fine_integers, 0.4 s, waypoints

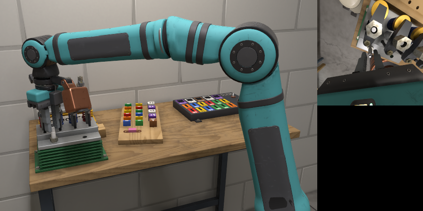R 583 462 140, -1 0 -100, 48 -88 0, 20. Base. Camera -335 613 531, 82 -46 -35, -49 -87 0
58336,46180,13975,-30421,-7711,93,2040,0,0,0

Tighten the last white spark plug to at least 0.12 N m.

58315,46198,13920,-30433,-7686,94,40,-19,11,0
